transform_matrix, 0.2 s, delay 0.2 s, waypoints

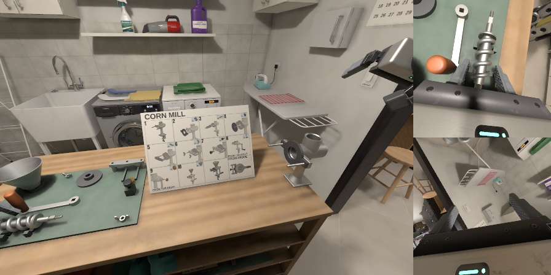R 596 -269 1264, 88 0 -47, 18 93 33, 110. L 235 640 911, 24 -52 -82, -91 -42 0, 53. Base. Head 14 32. Camera 127 22 1354, 82 20 -53, 24 -97 0
right matrix: -0.439 0.176 0.881 0.596 0.375 0.927 0.002 -0.269 -0.816 0.331 -0.473 1.264; gripper: 0.110
left matrix: 0.341 -0.908 0.242 0.235 -0.743 -0.418 -0.523 0.640 0.576 -0.001 -0.817 0.911; gripper: 0.053
base: 0.000 0.000 0.000
head: 0.243 0.558

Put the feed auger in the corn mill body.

right matrix: -0.439 0.176 0.881 0.597 0.375 0.927 0.002 -0.270 -0.816 0.332 -0.473 1.264
left matrix: 0.339 -0.907 0.248 0.238 -0.740 -0.420 -0.525 0.636 0.581 -0.006 -0.814 0.901
head: 0.241 0.558
